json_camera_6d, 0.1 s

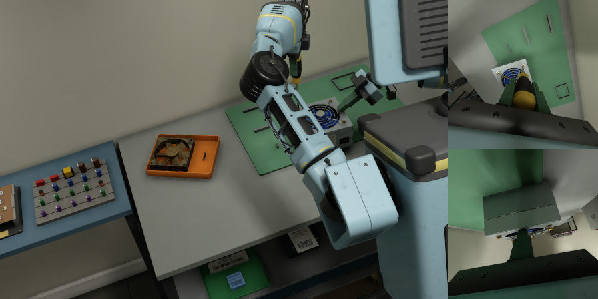R 374 -133 1635, -70 62 36, 24 68 -70, 0. L 213 -245 1553, 13 69 71, 28 -72 64, 31. Base. Camera 1235, -13 -69 -71
{"right": {"position": [0.374, -0.133, 1.635], "rotation": [0.673, 0.400, 0.623, 0.242, 0.676, -0.696], "gripper": 0.000}, "left": {"position": [0.213, -0.245, 1.553], "rotation": [-0.951, -0.113, 0.288, 0.279, -0.717, 0.639], "gripper": 0.031}, "base": [0.000, 0.000, 0.000]}

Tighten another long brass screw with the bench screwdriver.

{"right": {"position": [0.375, -0.128, 1.640], "rotation": [0.685, 0.394, 0.613, 0.242, 0.671, -0.701], "gripper": 0.000}, "left": {"position": [0.214, -0.245, 1.558], "rotation": [-0.688, -0.456, 0.564, 0.713, -0.570, 0.409], "gripper": 0.000}, "base": [0.000, 0.000, 0.000]}
